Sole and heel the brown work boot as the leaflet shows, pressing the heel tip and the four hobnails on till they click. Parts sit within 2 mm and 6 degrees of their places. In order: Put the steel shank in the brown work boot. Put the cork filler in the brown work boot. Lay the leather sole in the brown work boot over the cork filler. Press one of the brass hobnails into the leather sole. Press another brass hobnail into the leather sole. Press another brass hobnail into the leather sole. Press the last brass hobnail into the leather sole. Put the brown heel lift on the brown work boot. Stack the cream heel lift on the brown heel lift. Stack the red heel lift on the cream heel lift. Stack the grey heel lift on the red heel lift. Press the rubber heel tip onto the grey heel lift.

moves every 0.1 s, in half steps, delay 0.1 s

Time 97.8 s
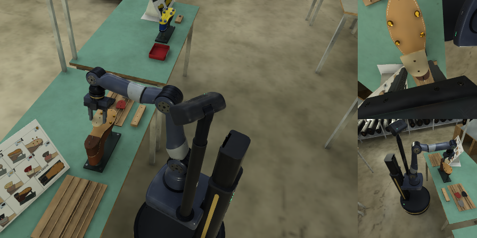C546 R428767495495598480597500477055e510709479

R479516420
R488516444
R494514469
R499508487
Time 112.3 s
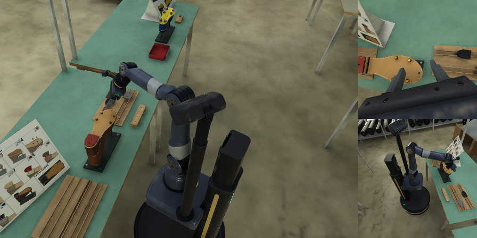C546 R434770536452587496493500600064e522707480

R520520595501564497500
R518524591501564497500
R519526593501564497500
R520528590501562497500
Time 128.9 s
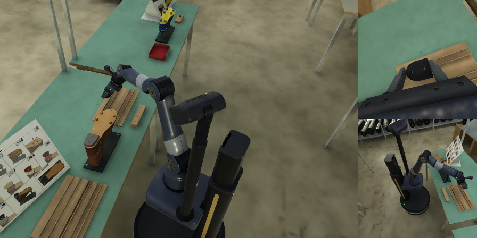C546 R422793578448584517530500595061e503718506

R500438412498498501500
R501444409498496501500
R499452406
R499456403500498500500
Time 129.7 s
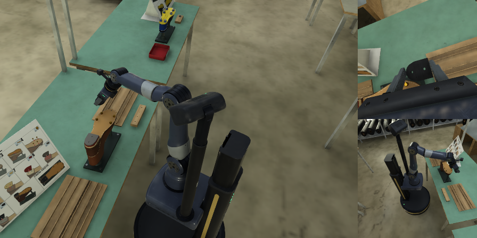C546 R422771537447584515527500596061e519707480

R499478394499498498500
R499482394499496498500
R500488396
R499494394498496501500
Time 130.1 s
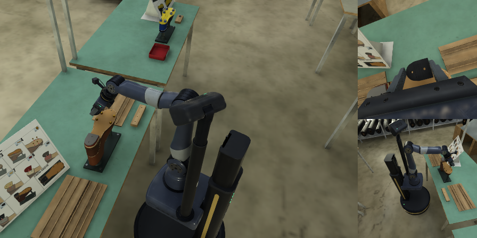C546 R422766514448584515526499597061e529706472

R499498394
R499504394
R500512405500498500500
R500520417
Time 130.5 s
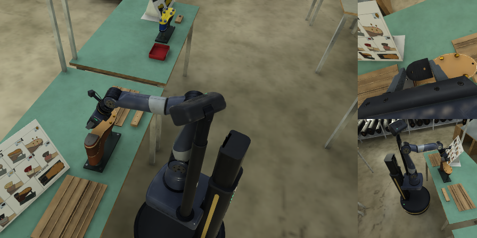C546 R422766491447584514525500597061e535706470

R499522443
R498520469
R501510490
R502502499
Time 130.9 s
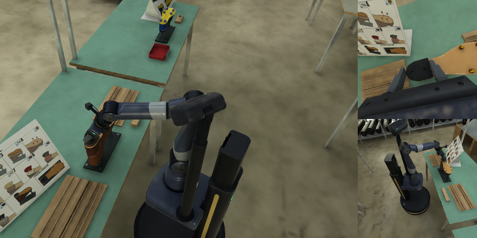C546 R422771478447584513524500597061e535706471

R501498502500498500500
R500500500500498500490
hold
hold
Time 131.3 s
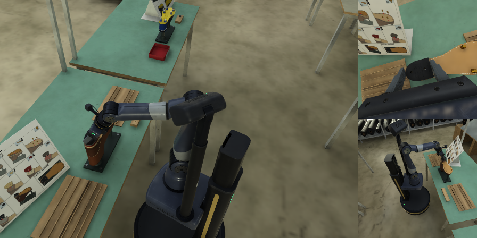C546 R422771478447584513523500597064e535706471

R501498502
R501502502
R501510502
R501514502
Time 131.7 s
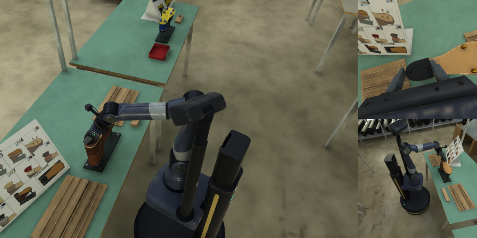C546 R422772478447584513523500597064e535706471

R501514502498502501500
R501514502
R501516502500500500500
R501518502
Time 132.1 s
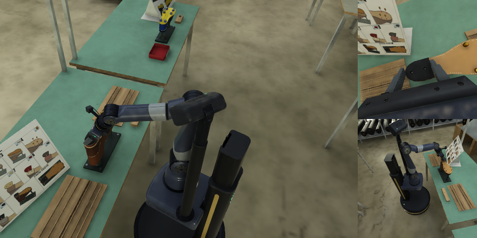C546 R422774478447584513524501597065e535706471

R501524502
hold
R500516500
R500508500
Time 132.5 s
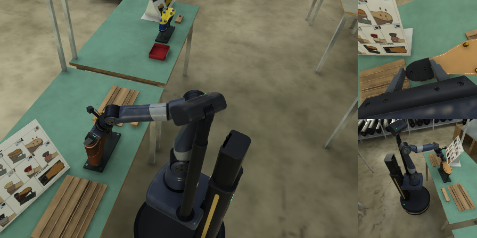C546 R422774478445583513524501597065e535706471

R500500500
R500496500
hold
hold
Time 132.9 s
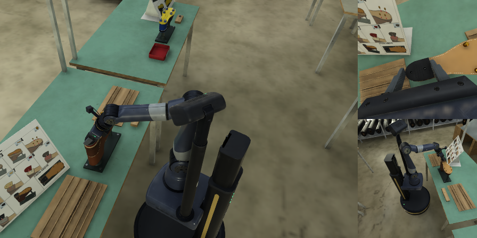C546 R422775478447584512524501597065e535706471

R500498500500500500510
R500500500500500500508
hold
hold
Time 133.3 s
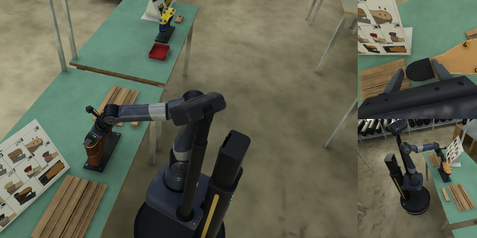C546 R422775478447584512524501597073e535706471

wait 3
R501490502500500500537
R501478502
R501458497
R500444488
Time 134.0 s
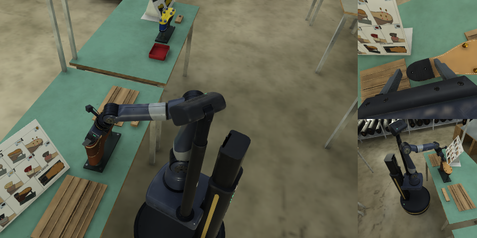C546 R422772478447584512524501597088e535706471

R500434468
R500434452
R498446445
R499458450
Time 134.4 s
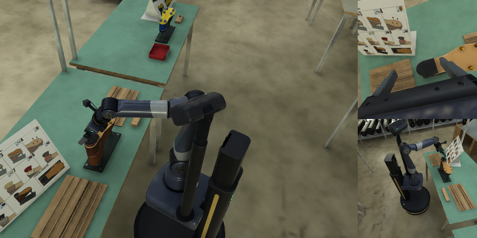C546 R422759471447584513524501597110e537706472

R501470462
R500482477
R499492491
hold
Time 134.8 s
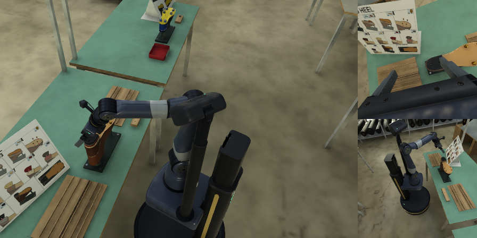C546 R422752463447584513524501597110e535706472

hold
hold
hold
hold
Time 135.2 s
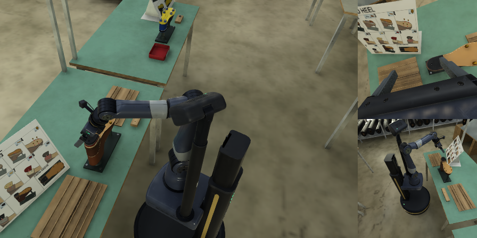C546 R422752463447584512524501597110e535706472

hold
hold
hold
hold
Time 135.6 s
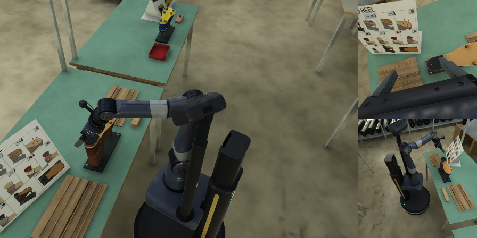C546 R422752463447584512524501597110e535706472

done
